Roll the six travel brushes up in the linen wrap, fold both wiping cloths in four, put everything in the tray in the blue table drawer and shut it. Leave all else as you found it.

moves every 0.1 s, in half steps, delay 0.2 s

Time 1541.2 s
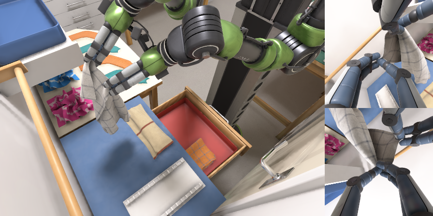C556 R453575340439561450525456414000t500499644i512502646m488508646e520580420 L466583324413536466495562578000t500504646i512495647m488495647e590586359

Rt500482501i500514500m500514501
Rt500478502i500516501m500515501
Rt500487501i500513501m500509501
Rt500494501
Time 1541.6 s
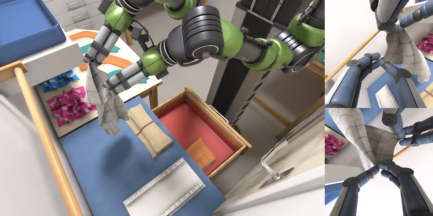C556 R453575340439561450525456414013t500485645i512512646m488517646e520580420 L466583324413536466495562578000t500504646i512495647m488495647e590586359

hold
hold
hold
hold
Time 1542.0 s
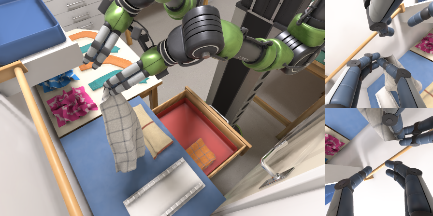C556 R453575340439561450525456414030t500476646i512522647m488523647e520580420 L466583324413536466495562578000t500504646i512495647m488495647e590586359

hold
hold
R502498504
R504496505
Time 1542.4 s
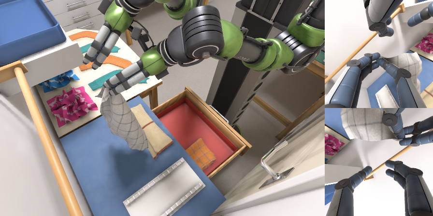C556 R453575340439561450525456414030t500476646i512523647m488523647e520580420 L466583324413536466495562578000t500504646i512495647m488495647e590586359

R504492508
R503490510
R504490512499500502500
R504492512
